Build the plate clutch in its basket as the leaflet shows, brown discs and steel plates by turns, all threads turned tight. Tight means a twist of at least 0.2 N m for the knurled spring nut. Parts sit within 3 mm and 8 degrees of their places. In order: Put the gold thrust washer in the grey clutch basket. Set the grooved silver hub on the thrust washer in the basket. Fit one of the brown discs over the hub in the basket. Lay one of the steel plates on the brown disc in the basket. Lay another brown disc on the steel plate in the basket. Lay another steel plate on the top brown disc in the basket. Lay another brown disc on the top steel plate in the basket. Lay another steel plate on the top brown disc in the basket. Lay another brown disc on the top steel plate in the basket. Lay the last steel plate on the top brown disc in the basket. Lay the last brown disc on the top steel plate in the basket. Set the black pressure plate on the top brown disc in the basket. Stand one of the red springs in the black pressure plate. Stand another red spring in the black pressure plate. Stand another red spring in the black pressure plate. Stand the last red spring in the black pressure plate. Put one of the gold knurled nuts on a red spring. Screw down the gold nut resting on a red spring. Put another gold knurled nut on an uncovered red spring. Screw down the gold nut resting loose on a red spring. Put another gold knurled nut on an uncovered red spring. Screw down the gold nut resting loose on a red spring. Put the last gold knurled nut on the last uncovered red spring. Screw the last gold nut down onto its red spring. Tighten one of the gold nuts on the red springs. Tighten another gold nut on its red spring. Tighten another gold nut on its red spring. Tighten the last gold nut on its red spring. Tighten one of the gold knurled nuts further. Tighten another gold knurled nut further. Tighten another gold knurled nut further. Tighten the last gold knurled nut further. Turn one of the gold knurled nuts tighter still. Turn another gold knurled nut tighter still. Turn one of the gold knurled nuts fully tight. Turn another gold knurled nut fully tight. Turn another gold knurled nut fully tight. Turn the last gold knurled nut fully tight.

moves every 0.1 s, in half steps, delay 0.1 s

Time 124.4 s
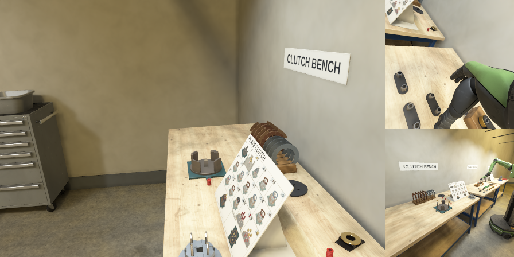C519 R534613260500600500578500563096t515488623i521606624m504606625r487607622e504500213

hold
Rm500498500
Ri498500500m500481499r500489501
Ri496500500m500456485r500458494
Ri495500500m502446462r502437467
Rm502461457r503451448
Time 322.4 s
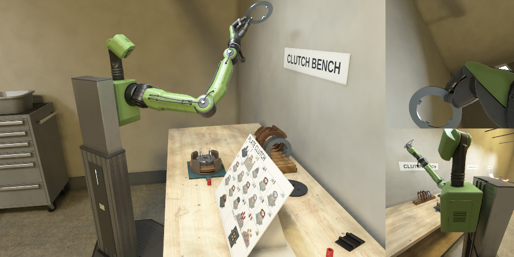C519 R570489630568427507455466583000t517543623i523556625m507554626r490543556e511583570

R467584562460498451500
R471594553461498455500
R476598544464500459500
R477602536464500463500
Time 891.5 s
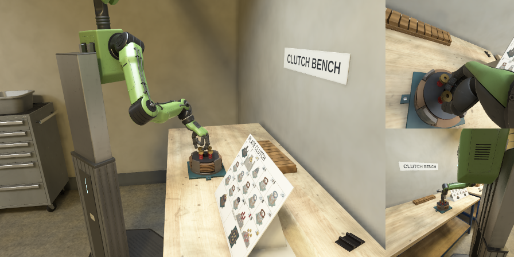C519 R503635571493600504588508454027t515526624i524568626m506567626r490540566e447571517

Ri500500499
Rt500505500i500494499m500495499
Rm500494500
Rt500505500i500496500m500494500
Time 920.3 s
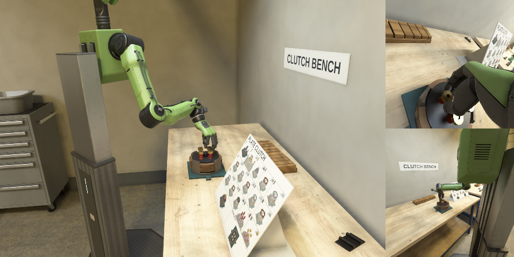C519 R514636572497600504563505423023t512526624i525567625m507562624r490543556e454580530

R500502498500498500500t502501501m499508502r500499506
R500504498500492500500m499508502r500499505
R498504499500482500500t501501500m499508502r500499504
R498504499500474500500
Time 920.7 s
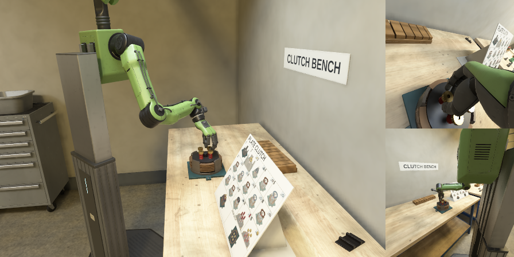C519 R514635572497600504565505424027t514525624i524567625m506566624r490541564e454579530

R500502500500468500500
R500500502500466498500
R499500502500466498500m501496499
R499500502500468498500m501495499
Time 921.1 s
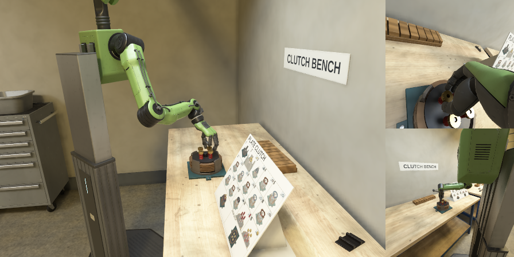C519 R514636572496600503579505439030t515526624i524567625m505573626r490540566e453576525

R499500502500472498500
R498500500500480498500m500498500
R498500500500486498500
hold
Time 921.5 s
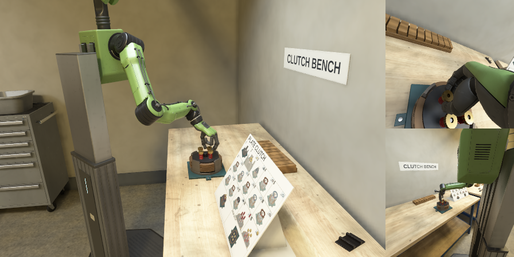C519 R514636572497600502590503456027t515526624i524567625m506568625r490540566e453573520

R500500502
Rt500501500i500498500m500498500
Rt500509500i500491500m500495500
Ri500496500m500495500
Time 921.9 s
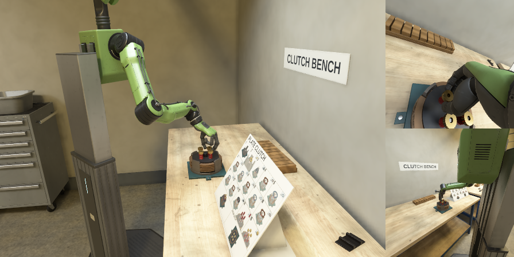C519 R514636572497600502591503459026t515526624i524567625m506568625r490540566e453572519

Rt500498500i499500500m500495500
Rt500501500i499498500m500499500
Rt501513497i499491498m500495498r500500499
R500500500500500500500t503526491i498486495m499490495r500500497
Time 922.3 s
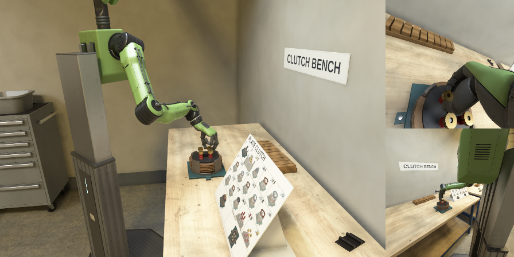C519 R514636572497600502591503459021t515528625i524564626m506563626r490540566e453572520

Rt503528490i498485495m499489495
Rt503528489i498485495m500489495r500500497
R500500500500506500500t503531487i498483494m500487494r500500497
R500500500500514502500i497483494
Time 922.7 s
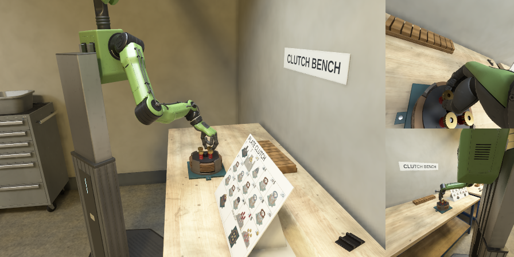C519 R514636572497600502591503459017t515530624i525563626m506562625r490540562e453572519

R500500500500520502500t503533486i496482494m499486494r500500497
R500500500500522502500t504535484i496482493m499485493
R500500498500524502500i496481493r500501497
R500500498500524502500t507536483
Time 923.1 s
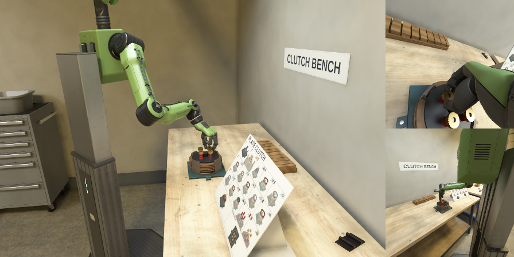C519 R514636572497600503584504446016t513531624i525562626m506562625r490541559e453575523

R500500498500524502500
R500500498500524502500r500501499
R500500498500524500500
R500500498500524500500
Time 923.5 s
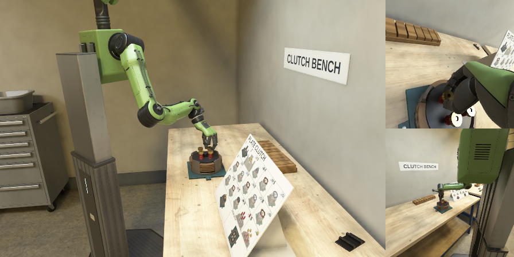C519 R514636572496600504573505432016t513531624i525562626m506562625r490542556e453577527

R500500498500522500500
R500500498500518502500
R500500498499510502500
hold
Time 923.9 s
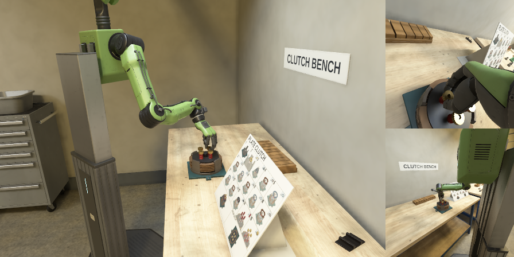C519 R514636572497600504563505423016t513531624i525562626m506562625r490542556e454579530

R498500499500502500500t509536483r500501499
hold
hold
R500500498
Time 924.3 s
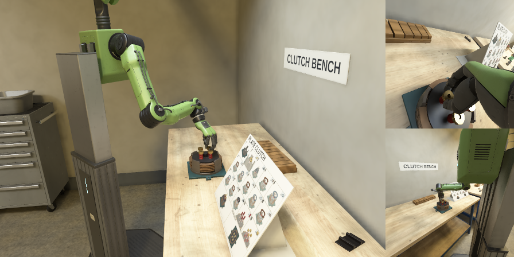C519 R514636572497600504563505422016t513530624i524561626m506562625r490543555e454580531

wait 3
Rt508535485
Rt504518494i498491497m500493497
Rt500499500i500501500m500501500
Rt500499500i500502500m500502500
Rt500498500i500503500m500503500
R498500500t501498500i500504500m500505500
Rt501496500i500504500m500507501r500499503
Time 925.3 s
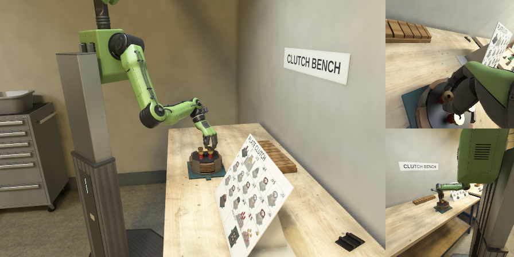C519 R514636572497600504562505422022t513527625i525564626m507563625r490543555e455580531

Rt502498500m499507501r500497506
Rt501500500i499501500m499507501r500498507
R498502499500494500500m499507501r500499506
R497502497500488500500m499507501r500500504
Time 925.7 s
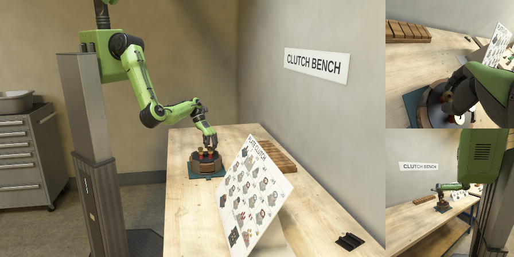C519 R514636572497600504563505422028t514525625i524568626m506567625r490541562e455580531

R497502495500480500500t501501500m500506501r500500503
R497502497500472500500
R500500498500468498500
R500500502500466498500m500500501
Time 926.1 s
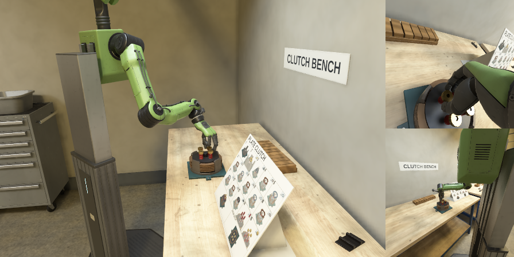C519 R514636571496600503574505433030t515526625i524568626m506573626r490541566e454578527

R499500502500466498500m500495500
R499500502500468498500m500494500
R499500502500474498500m500495499
R498498500500480498500
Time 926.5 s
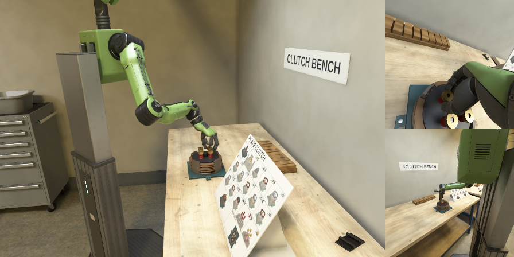C519 R514636572497600502588504453027t515526625i524568626m506569626r490541566e453574522

hold
R500500502500496500500
Rt500502500i500498500
Rt500506500i500494500m500495500
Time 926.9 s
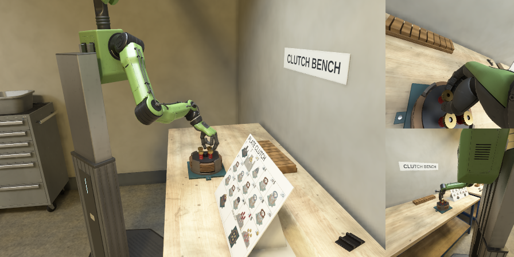C519 R514636572497600501591503459027t515526625i524567626m506568625r490541566e453572519

Ri500494500
Rt500503500i500499500m500495500
Rt500500499m500498500
Rt501516495i499490497m500494497r500500499
Rt503529489i498483494m500488494r500500497
hold
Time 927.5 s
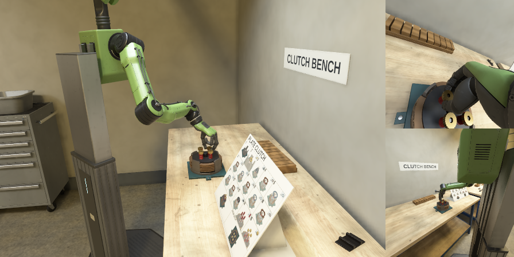C519 R514636572497600501591503459019t515529624i524564626m506563625r490541566e453572520

Rr500500497
R500500500500504500500i497486495r500500497
R500500500500512500500
R500498500500520502500r500500497
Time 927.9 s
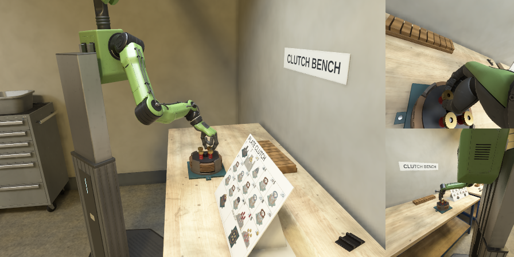C519 R514636572497600502591503458017t515530624i525563625m507562625r490541561e453572520

R500500500500524502500
R500500500500524502500r500501497
R500498498500522502500
R500500498500524500500
